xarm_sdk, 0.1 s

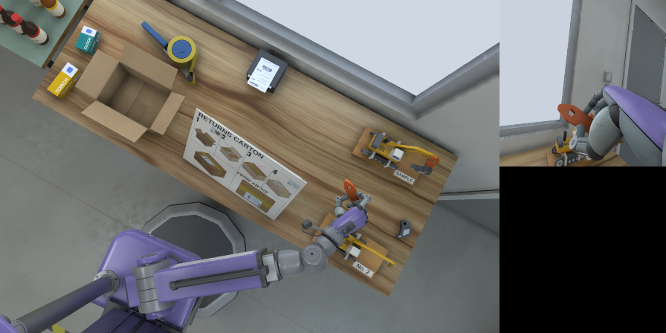R 544 -439 312, 78 8 -62, 51 -65 56, 7, tips 18 28 104, 18 66 106, 7 34 77, -9 30 70, -18 30 62. Base. Camera 387 -167 1416, 10 4 -99, 40 -92 1
arm.set_servo_cartesian([543.7, -439.1, 312.3, 137.6, -33.5, 65.0])
arm.set_gripper_position(63)
arm.move_thumb(17.6, 28.2, 104.2)
arm.move_index(17.6, 66.5, 105.6)
arm.move_middle(6.6, 33.7, 77.4)
arm.move_ring(-8.6, 29.5, 70.0)
arm.move_little(-17.8, 30.5, 62.4)
base.move(0.0, 0.0, 0.0)

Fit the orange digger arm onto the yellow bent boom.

arm.set_servo_cartesian([507.2, -473.8, 299.7, 135.9, -39.6, 63.5])
arm.set_gripper_position(26)
arm.move_thumb(17.0, 30.1, 102.4)
arm.move_index(18.0, 62.5, 103.9)
arm.move_middle(6.6, 33.4, 77.0)
arm.move_ring(-8.9, 29.5, 68.9)
arm.move_little(-17.0, 30.7, 63.4)
base.move(0.1, 0.1, 0.0)
